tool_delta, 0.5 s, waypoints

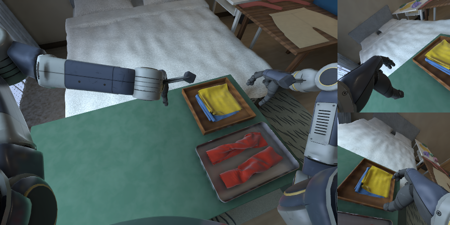R 340 452 383, -17 98 6, -18 -9 98, 80, tips 15 -1 124, 24 94 126, 6 94 126, -10 40 66, -22 39 60. L -16 447 378, 15 98 11, 11 10 -99, 80, tips 15 1 125, 24 -94 125, 7 -94 125, -10 -40 66, -21 -39 60. Base. Head 0 57. Camera 1459, 0 84 54, 100 0 0

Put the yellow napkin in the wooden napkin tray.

R511410478495494512500t500501500i500500500m500500500r500500499l500500500 L398552465502496507500t500500500i500500500m500500500r500500500l500500500 B500500500
